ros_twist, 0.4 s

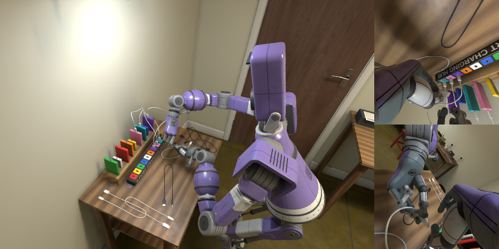R 531 -19 149, 17 19 -97, -42 90 10, 16, tips 17 25 106, 17 69 107, 6 44 74, -10 40 66. L 502 -30 131, 96 -26 14, -4 36 93, 0, tips 17 -43 123, 17 -60 127, 5 -42 119, -10 -43 56. Base. Camera 178 768 1049, 24 -71 -66, -92 -38 8

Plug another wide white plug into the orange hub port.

right_twist: {linear: {x: -0.013, y: 0.001, z: -0.051}, angular: {x: 0.02, y: -0.01, z: 0.01}}
right_gripper: {position: 0.012}
right_thumb: {thumb_x: 0.000, thumb_y: 0.011, thumb_z: -0.001}
right_index: {index_x: 0.001, index_y: -0.009, index_z: -0.002}
right_middle: {middle_x: 0.000, middle_y: 0.000, middle_z: 0.000}
right_ring: {ring_x: 0.000, ring_y: 0.000, ring_z: 0.000}
left_twist: {linear: {x: 0.000, y: 0.000, z: 0.000}, angular: {x: 0.00, y: 0.00, z: 0.00}}
left_gripper: {position: 0.000}
left_thumb: {thumb_x: 0.000, thumb_y: 0.000, thumb_z: 0.000}
left_index: {index_x: 0.000, index_y: 0.000, index_z: 0.000}
left_middle: {middle_x: 0.000, middle_y: 0.000, middle_z: 0.000}
left_ring: {ring_x: 0.000, ring_y: 0.000, ring_z: 0.000}
cmd_vel: {linear: {x: 0.000, y: 0.000}, angular: {z: 0.000}}
